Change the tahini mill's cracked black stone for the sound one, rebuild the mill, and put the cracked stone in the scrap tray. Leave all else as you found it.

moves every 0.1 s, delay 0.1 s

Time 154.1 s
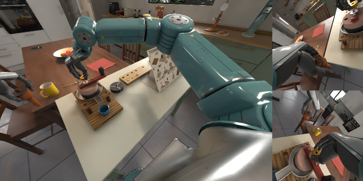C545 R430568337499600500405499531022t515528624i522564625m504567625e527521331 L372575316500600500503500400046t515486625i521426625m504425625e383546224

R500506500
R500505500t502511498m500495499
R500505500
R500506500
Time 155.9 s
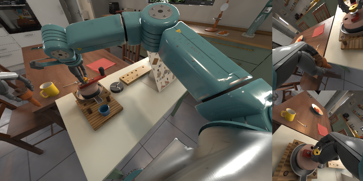C545 R430571338500600499496501600024t516527624i522565626m504568626e507516320 L372575316500600500503500400046t515486625i521426625m504425625e384546224

R501499501501553500500e454517469
R502499500501541499500t500494500i499505499m500504499e464524475
R502500499500528499500i499506499
R501501499500506500500m500505499e495510498
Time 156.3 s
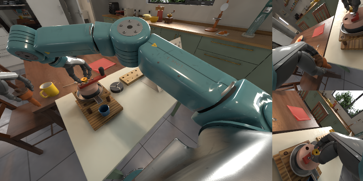C545 R430571338500600499544500590031t516523624i522568625m504570625e492523309 L372575316500600500503500400046t515486625i521426625m504425625e383546224

R500500499500478500500t500499500m500502500
R501500500500459500500i500502501m500500501
R501500500500449500500i500501501
R500500499500443500500
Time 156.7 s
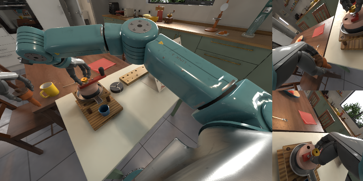C545 R430572338501600500486500599035t516522624i521572626m504572625e504521320 L372575316500600500502500400046t515486625i521426625m504425625e383546224

R501500498499440500500
R501499498499440501500t500501500i500497500m500497500
R501499499499445501500t500504500i500494500m500495500
R501500500499452501500m500495500
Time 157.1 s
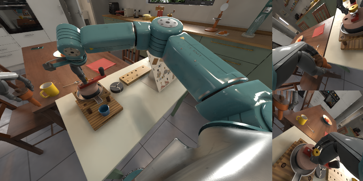C545 R430571337501600500418501557029t516524624i521568626m504569626e522524330 L372575316500600500503500400046t515486625i521426625m504425625e383546224

R500500500499465501500t499504501
R500500500500480500500t500499500m501499499
R500500500500507500500t500503499i500496499m501498499
R500500500500534500500t500505499i500495499m500497499e488493495
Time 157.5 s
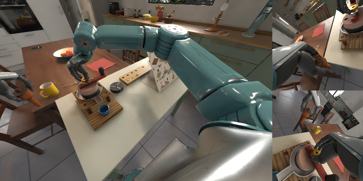C545 R430571337500600500409501541026t515526624i521565626m504568625e525527332 L372575316500600500503500400046t515486625i521426625m504425625e383546224

R499500500500550499500t500506498m500497499
R499500501500557499500t500506499i499495499m500496499
R500500503501561500500i499496498m500495498
R501500502502562500500i499495498
